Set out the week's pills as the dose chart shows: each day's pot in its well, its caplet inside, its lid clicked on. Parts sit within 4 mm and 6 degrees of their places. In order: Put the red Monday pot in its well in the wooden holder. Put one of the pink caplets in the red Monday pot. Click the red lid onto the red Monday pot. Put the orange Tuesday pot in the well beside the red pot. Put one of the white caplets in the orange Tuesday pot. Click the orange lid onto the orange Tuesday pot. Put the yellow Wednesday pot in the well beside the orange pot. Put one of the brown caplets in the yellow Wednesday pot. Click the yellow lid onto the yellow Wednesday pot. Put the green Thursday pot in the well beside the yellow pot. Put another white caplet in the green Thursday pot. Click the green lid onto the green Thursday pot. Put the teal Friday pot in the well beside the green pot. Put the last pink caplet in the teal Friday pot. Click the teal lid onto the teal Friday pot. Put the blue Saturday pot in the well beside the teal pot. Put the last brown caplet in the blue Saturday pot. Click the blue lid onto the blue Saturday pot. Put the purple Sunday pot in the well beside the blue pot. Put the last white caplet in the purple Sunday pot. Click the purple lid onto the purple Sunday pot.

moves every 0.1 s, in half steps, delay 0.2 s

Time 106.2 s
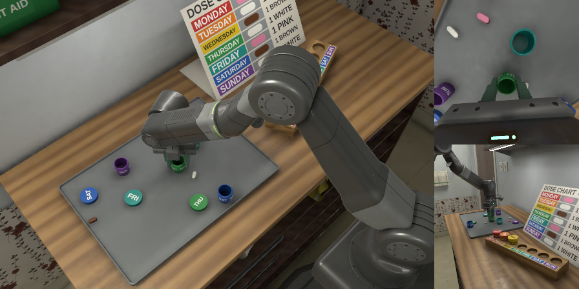C555 R469749409500600500600500493038e526628370

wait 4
R503474500
R503450500
R504436502
R508438504
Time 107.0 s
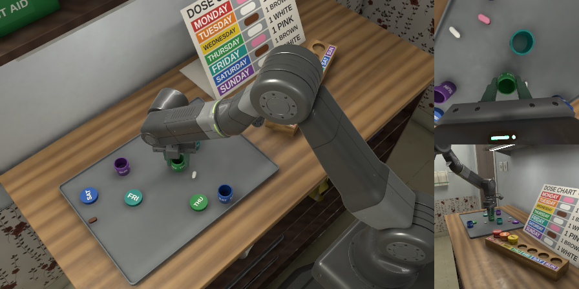C555 R469744410500600500600500493038e528626369

R522444515500502500500
R538454529500504500500
R559466545500508500500
R574478558500510500500
